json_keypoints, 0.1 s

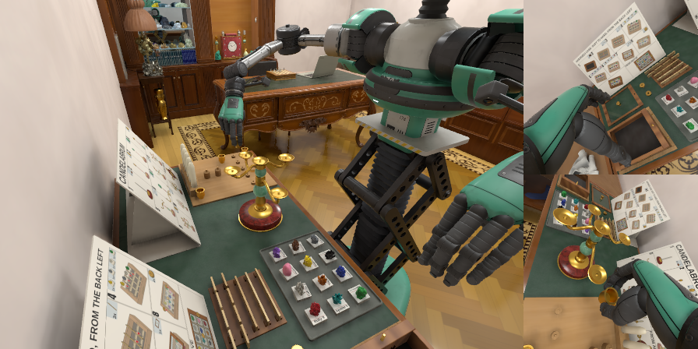R 476 -227 205, -1 -1 -100, 47 88 -2, 22, tips 15 28 124, 24 65 125, 6 66 125, -10 42 56, -22 41 51. L 394 429 315, 0 1 -100, -100 0 0, 96, tips 15 12 123, 21 -106 124, 4 -106 125, -13 -107 122, -28 -104 102. Base. Camera 734 544 579, -34 -77 -53, -91 41 0
{"right": {"points": [476.7, -225.0, 325.5, 465.6, -245.3, 205.8, 485.4, -208.0, 205.1], "thumb": [15.1, 28.1, 123.9], "index": [23.6, 64.9, 125.2], "middle": [5.9, 65.6, 125.2], "ring": [-9.7, 41.6, 56.4], "little": [-21.6, 41.0, 51.3]}, "left": {"points": [394.4, 428.4, 435.1, 336.3, 429.5, 315.2, 452.3, 429.3, 315.0], "thumb": [15.1, 12.0, 123.1], "index": [21.1, -105.7, 124.2], "middle": [4.0, -106.2, 125.3], "ring": [-12.5, -106.9, 121.5], "little": [-28.1, -104.4, 102.2]}, "base": [0.0, 0.0, 0.000]}

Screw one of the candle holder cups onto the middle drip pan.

{"right": {"points": [474.7, -193.5, 342.6, 471.7, -207.9, 222.7, 475.6, -181.2, 222.4], "thumb": [15.5, 41.0, 120.4], "index": [22.6, 57.9, 123.2], "middle": [5.9, 58.6, 122.7], "ring": [-10.7, 42.6, 55.5], "little": [-21.1, 40.6, 51.5]}, "left": {"points": [394.9, 428.7, 434.6, 336.7, 429.8, 314.7, 452.7, 429.6, 314.5]}}
